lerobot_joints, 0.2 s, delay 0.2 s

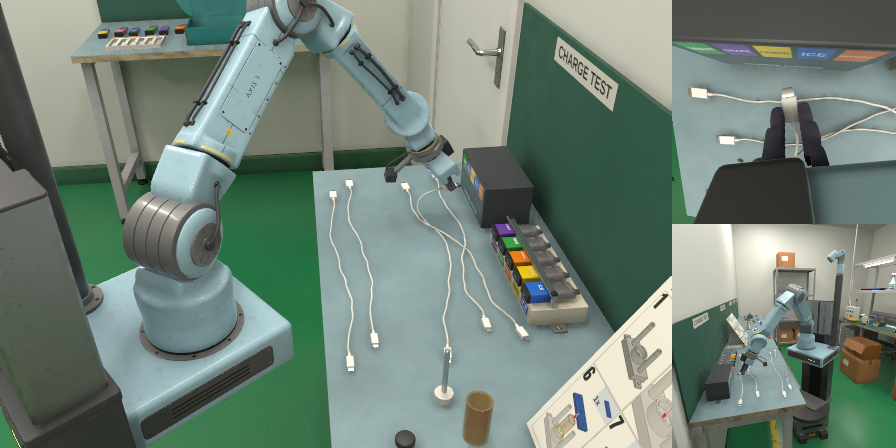R joints -22 47 -26 101 28 11 -3, 675 -2 874, 47 -19 -86, -37 -93 0, 15. Torso joints 506. Base. Camera -250 -754 1525, 53 65 -54, 76 -65 -3
{"j1.pos": -21.6, "j2.pos": 46.9, "j3.pos": -26.4, "j4.pos": 101.1, "j5.pos": 28.3, "j6.pos": 10.6, "j7.pos": -2.9, "grip.pos": 20, "t1.pos": 505.7, "forward.pos": 0.0, "left.pos": 0.0, "turn_left.pos": 0.0}

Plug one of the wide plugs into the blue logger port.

{"j1.pos": -27.8, "j2.pos": 53.3, "j3.pos": -37.5, "j4.pos": 97.8, "j5.pos": 31.7, "j6.pos": 16.4, "j7.pos": 7.2, "grip.pos": 0, "t1.pos": 505.7, "forward.pos": -0.1, "left.pos": -0.1, "turn_left.pos": 0.0}
